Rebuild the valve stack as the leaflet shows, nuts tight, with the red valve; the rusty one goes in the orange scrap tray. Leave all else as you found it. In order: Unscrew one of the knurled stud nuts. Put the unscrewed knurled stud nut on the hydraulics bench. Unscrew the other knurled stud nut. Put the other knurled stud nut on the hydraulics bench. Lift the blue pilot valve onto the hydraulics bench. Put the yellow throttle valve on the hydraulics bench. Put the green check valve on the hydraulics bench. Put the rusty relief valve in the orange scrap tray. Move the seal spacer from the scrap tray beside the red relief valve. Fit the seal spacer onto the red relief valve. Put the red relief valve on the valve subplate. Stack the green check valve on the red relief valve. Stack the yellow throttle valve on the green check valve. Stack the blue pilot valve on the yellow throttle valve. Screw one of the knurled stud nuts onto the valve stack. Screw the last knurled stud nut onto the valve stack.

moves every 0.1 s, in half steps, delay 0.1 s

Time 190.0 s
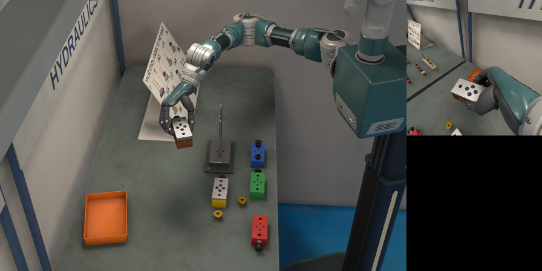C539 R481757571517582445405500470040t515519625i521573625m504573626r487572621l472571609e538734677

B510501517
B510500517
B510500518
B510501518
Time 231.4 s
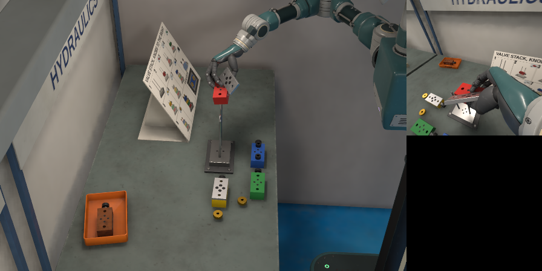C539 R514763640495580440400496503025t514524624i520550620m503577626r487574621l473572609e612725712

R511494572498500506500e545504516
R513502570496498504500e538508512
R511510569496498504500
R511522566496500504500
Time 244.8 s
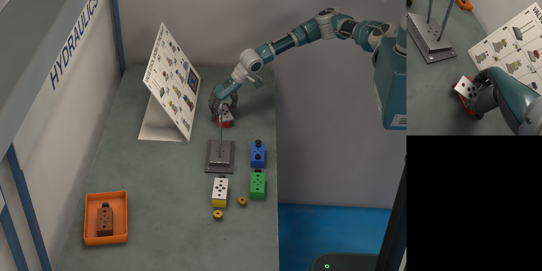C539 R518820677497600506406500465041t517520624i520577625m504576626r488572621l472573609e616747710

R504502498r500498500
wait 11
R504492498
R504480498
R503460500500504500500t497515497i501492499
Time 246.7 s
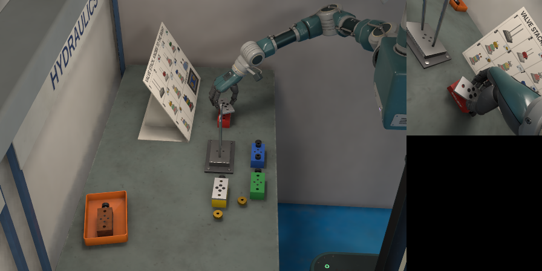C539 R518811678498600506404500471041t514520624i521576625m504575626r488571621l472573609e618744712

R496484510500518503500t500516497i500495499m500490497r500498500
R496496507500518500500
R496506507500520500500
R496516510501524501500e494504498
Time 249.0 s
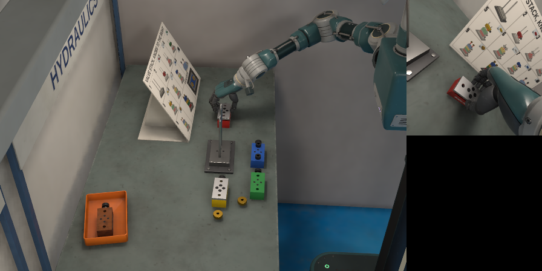C539 R518819677499599510400499506041t516519624i521576625m504575626r488570621l472573609e615749709

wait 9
R501500499
hold
hold
R501498499t499512498i499496500m500493498r500499500
Rt500504500i500499500m500498500
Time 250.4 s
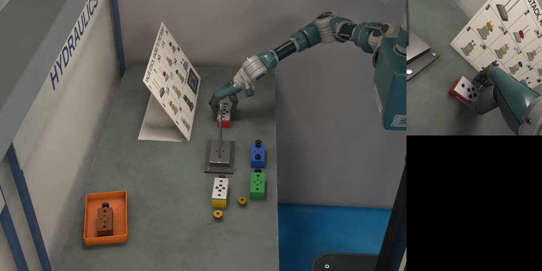C539 R518820677499599510400499506043t516518625i521577625m504576626r488570621l472573609e615750709

Rt500499500i500501500m500501500r500501500l500501500
Rt500499500m500501500r500502500l500502500
Rt500498500i500502500m500502500r500503500l500503500
R503498500499500501500t500498500i500503500m500502500r500503500l500503500
R503500500490500502500t500494500i500506500m500506500r500507500l500507500
R501502501480500501500t499489500i500510500m500510500r500514500l500514500
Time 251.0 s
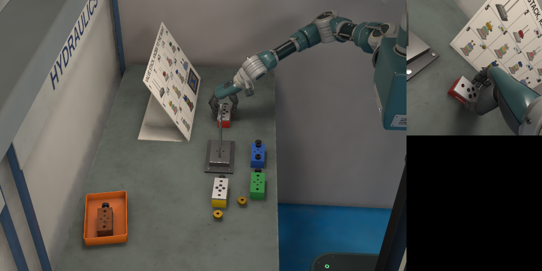C539 R518820677499600509400498506048t516516625i521580625m504578626r488574621l472576609e615750709

R503504503476500500500t499491500i500507500r500513500
R503504503477500501500i500503500
R503504500480500501500
R501502501480500501500
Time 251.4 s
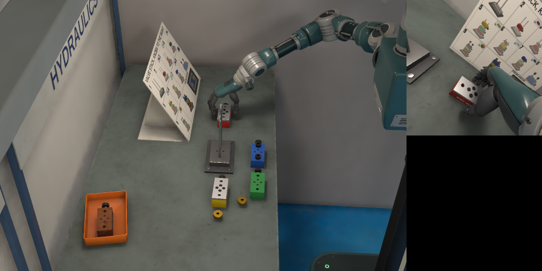C539 R518821678498600494400499506066t515506625i521587625m504587626r488587621l472590609e617749710

R501502501483500501500
R501502501486500501500m500500499
R503502500487500499500
R503502500487500499500
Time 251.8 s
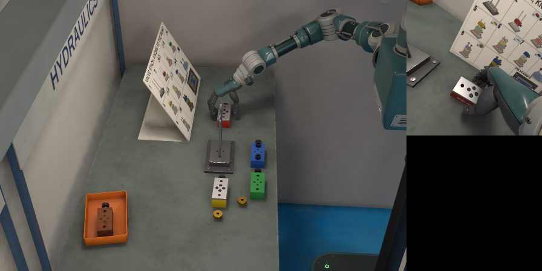C539 R518822678498598482400499506067t515506625i521587625m504587625r488588621l472589609e619748711

R503502500487500502500
R503502500487500502500
R503502500489500501500
R501500499489500501500
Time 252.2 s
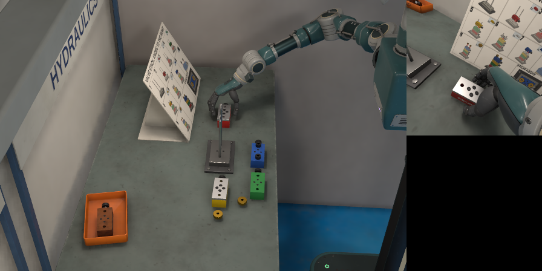C539 R518823678498596472400499506067t515506625i521587625m504587625r488588621l472589609e619748711

R501500499490500502500
R501502499492500501500
R503502500492500501500
R501500499490500499500
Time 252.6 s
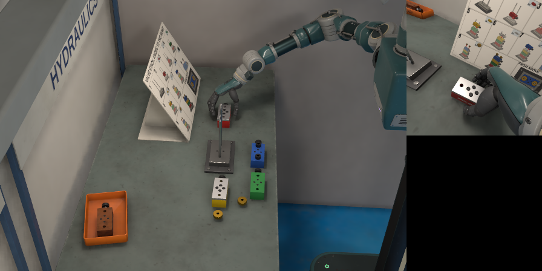C539 R518823678497594467400499506067t515506625i521587625m504587625r488588621l472589609e620749711

R503500500490500502500
R501502499490500502500
R503502500489500501500
R501502499487500499500e496508496
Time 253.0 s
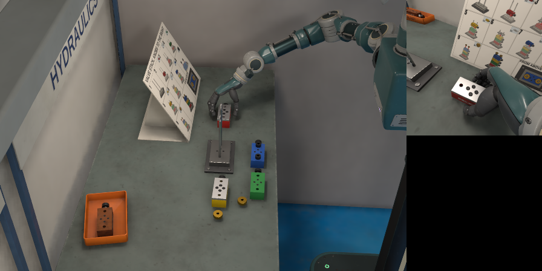C539 R518824678497591459400499506067t515506625i521587625m504587625r488588621l472589609e620750710

R503502500487500499500
R501502499489500501500
R503502500489500501500
R503502500487500502500
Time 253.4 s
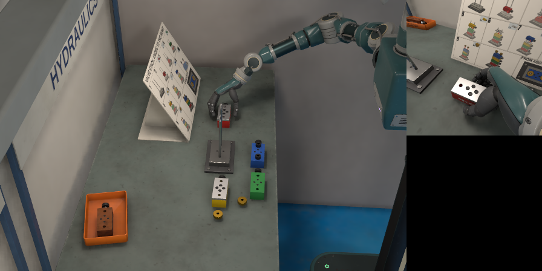C539 R518824678497587451400500506067t515506625i521587625m504587625r488588621l472589609e620752710

R503502500486500501500
R501504499484500500500
R501502499
hold
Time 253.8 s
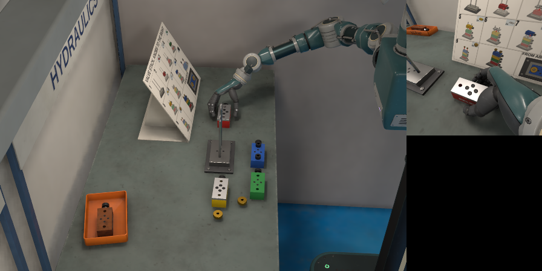C539 R518825678497582443400500506067t515506625i521587625m504587625r488588621l472589609e621755709

hold
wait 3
R503498497499500501500
hold
R503498497500500500500
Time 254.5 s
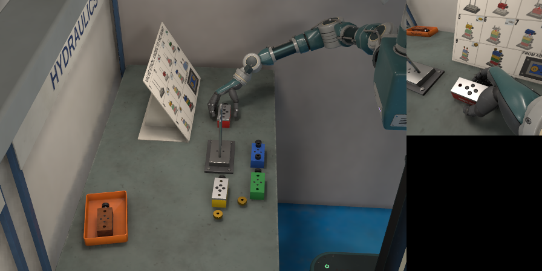C539 R518825679496582443400500506067t515506625i521587625m504587625r488588621l472589609e621756709

hold
hold
Rt500502500i500497500m500497500r500497500l500499500
Rt500504500i500495500m500495500r500494500l500496500
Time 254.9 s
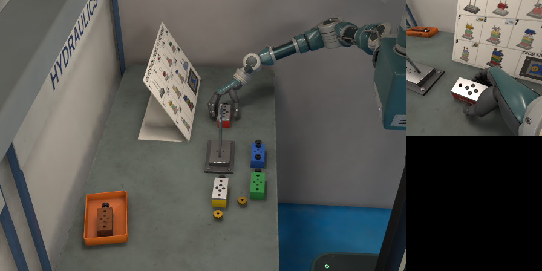C539 R518825678497582443400500506066t515506625i521587625m504587625r488588621l472589609e621756709

Ri500495500m500495500
Rt500504500i500495500m500495500r500495500l500496500
R501498496t500504500i500495500m500495500r500495500l500495500
Rt500504500i500495500m500495500r500495500
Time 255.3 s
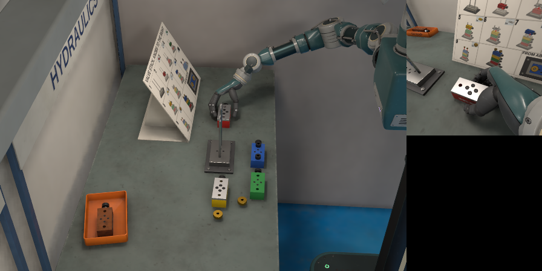C539 R518825678497582443400500506055t515510625i521581625m504581625r488581621l472584609e621756709

Rt500504500i500495500m500495500r500495500l500496500
R503496497t500504500i500495500m500495500r500495500l500496500
Rt500504500i500495500m500496500r500495500l500496500
Rt500505500i500501500m500501500r500496500l500496500
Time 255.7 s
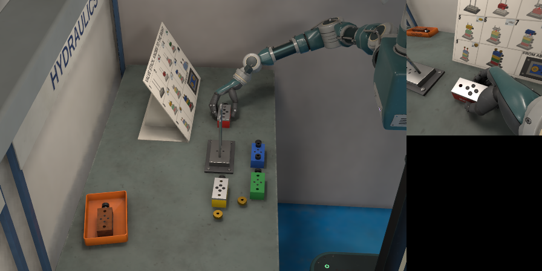C539 R518825678496582443400500506045t515515625i521576626m504575625r488574621l472578609e621756709

Rt500505500i500501500m500501500r500501500l500496500
R504496498t500509499i500494499m500497500r500499500l500495500
R503486497t502525494i499483497m500491498r500496499
R501472499t504540485i499475493m501487496r500493499
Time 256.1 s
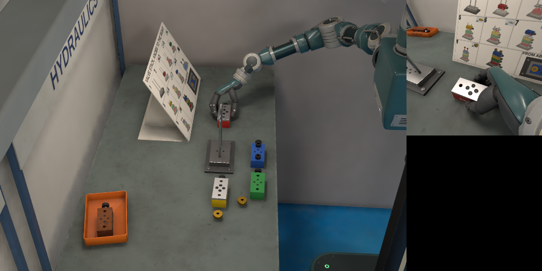C539 R518825678497582443400500506041t515518625i521575626m504575626r487574622l472573609e621755709

R501446496t505544482i499474492m501486495r501493499l501497500
R500420494t506545481i500472491m501485495r501493499
R499400483
R498396472r500493498e502452515
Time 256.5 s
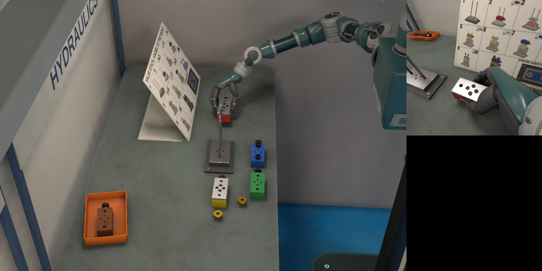C539 R518815678497582443400500506040t516520624i521574625m504574625r488573622l472572609e623751711

R497392458e499456513
R497394452e495462509
R497392449e490470505
R497392449e492472503
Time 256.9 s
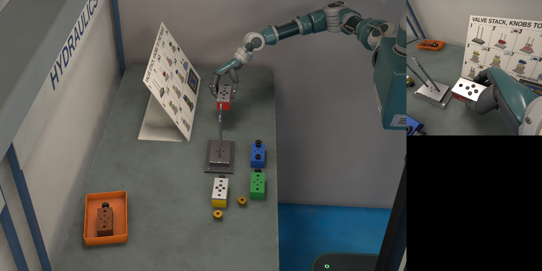C539 R517792668497582443400500506040t516519625i521574625m504573625r487572621l472571609e624740714

R497392449e486476501
R498394448e479482497
R496402441500498500500e473484495
R496414429e465488491
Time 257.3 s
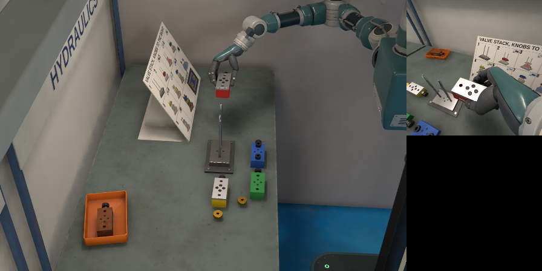C539 R516774659497582443400500506040t516519624i521574625m504573625r487572621l472571609e622737714

R493442411e457496486
R492470397e445504478
R490494390e443516474
R492502394499498501500t503545481l500498500e440516468
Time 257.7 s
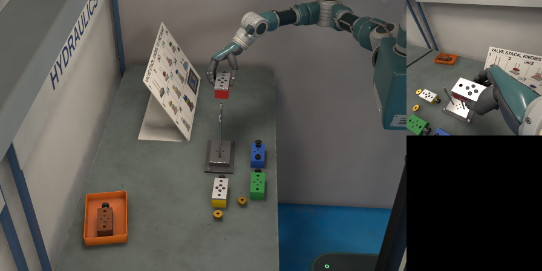C539 R514765639497582443400500505040t516519624i521574625m504573625r487572621l472571609e610737710

R495504412e450512472
R498502436
R501496469
hold
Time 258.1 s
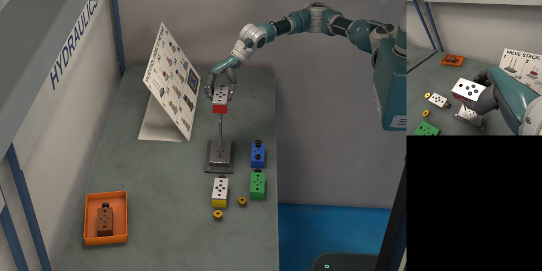C539 R512767625497582443400499504040t516519625i521574625m504573625r487572621l472571610e603739706

R503494500
hold
hold
hold
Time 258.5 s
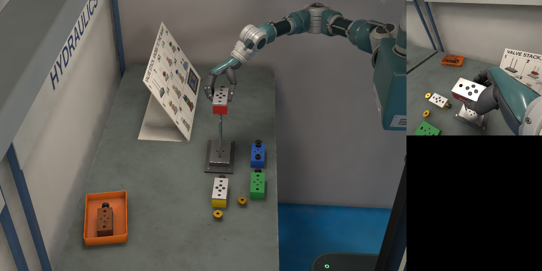C539 R512767625497582443400499504040t516519625i521574625m504573625r487572621l472571610e602739706

hold
hold
R504492498
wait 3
R504498498501498501500
R503504497502494504500
R501508499
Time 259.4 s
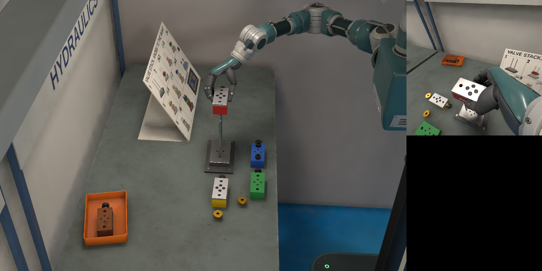C539 R513767625497582443400499503040t516519625i521574625m504573625r487572621l472571610e602739706

R501504499
R503502500501500501500
R504500498
R504502498
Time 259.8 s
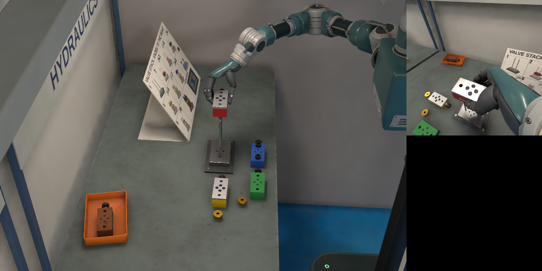C539 R512770625497582444400497501040t516519625i521574625m504573625r487572621l472571610e603740706

R503500497
R503502497
R501500499
R503498500
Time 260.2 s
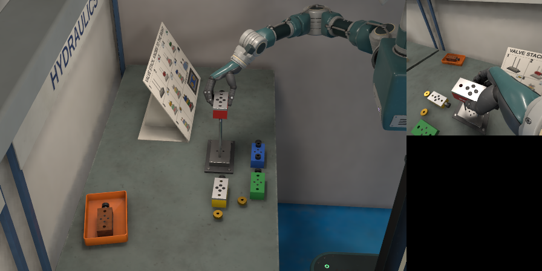C539 R512772625497582444400497501040t516519625i521574625m504573625r487572621l472571610e603741706

hold
hold
Rt502545482m500486496r501493499l500497499
hold
hold
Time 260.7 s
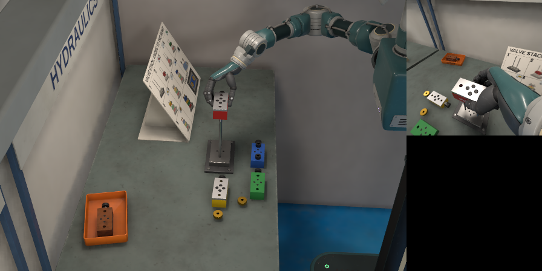C539 R512772625497583444400497501040t515519625i521574625m503573625r487572622l472571609e603741706

hold
R504516498
R504540498
R504558498
R503560497
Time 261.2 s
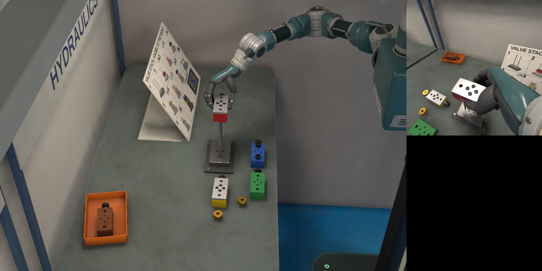C539 R512777625497583444400497501040t515519625i521574625m503573625r487572622l472571609e603743705

R503574497
R504588498e504532490
R504598498e502532489
R503596500e500536484
